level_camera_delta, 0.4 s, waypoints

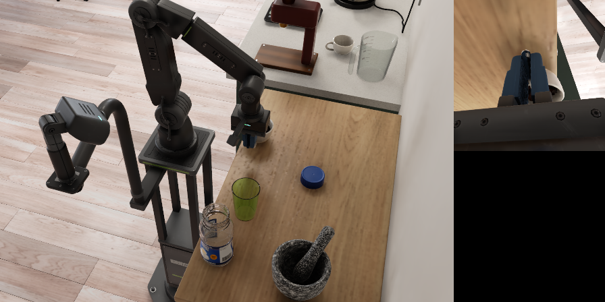R 58 953 971, 2 100 5, -95 0 31, 8. Camera 1976, -1 72 70, 100 1 0

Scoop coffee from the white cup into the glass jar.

R490483484500505500492
